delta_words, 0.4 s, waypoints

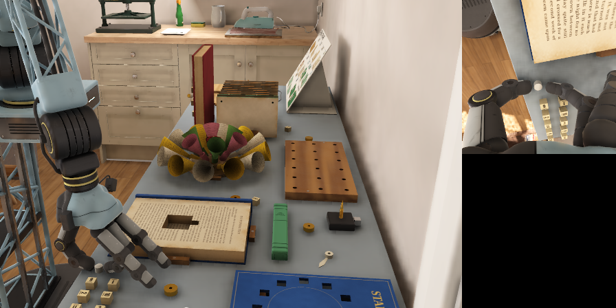R -254 553 758, 8 100 -3, 94 -8 -32, 24, tips 0 -25 158, 30 125 157, 0 22 160, -30 124 157. Base. Camera 1379, 0 38 92, 100 0 0

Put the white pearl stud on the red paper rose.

R down 1 away 1 close 8t500505500i500501500m500495500r500500500 B500500500
